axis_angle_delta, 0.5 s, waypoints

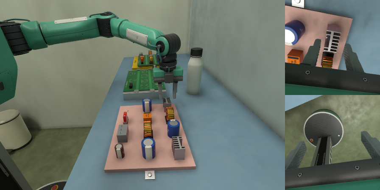R 381 -198 283, 0 0 -100, 0 -100 0, 110. L 709 261 68, 0 0 -100, 98 18 0, 46. Base. Camera 730 -315 380, -19 86 -47, 98 18 -7

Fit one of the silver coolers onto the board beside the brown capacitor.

right position: 0.0 0.0 0.0; rotation: -0.53 -0.85 0.03 0.1
left position: 0.0 0.2 -4.1; rotation: -0.01 0.10 -1.00 0.5
base: 0.0 0.0 0.0
